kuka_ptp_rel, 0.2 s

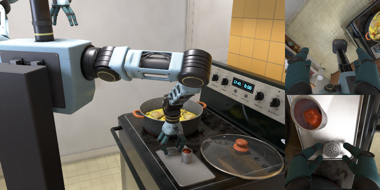R joints 43 96 -85 122 -112 53 86, 281 -402 943, -1 0 -100, -61 79 1, 51, tips 18 -34 131, 19 34 131, -19 34 131, -19 -34 131. L joints 151 31 -125 73 -44 109 -57, 452 218 1460, 0 0 -100, 0 -100 0, 112, tips 19 66 131, 19 -66 131, -19 -66 131, -19 66 131. Torso joints 868. Base. Camera -644 -611 1535, 88 32 -34, 34 -94 -2

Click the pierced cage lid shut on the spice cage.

R: PTP_REL {A1 -0.37, A2 -0.42, A3 -0.21, A4 -0.52, A5 -0.40, A6 -0.50, A7 0.15}
R: GRIP(52.1)
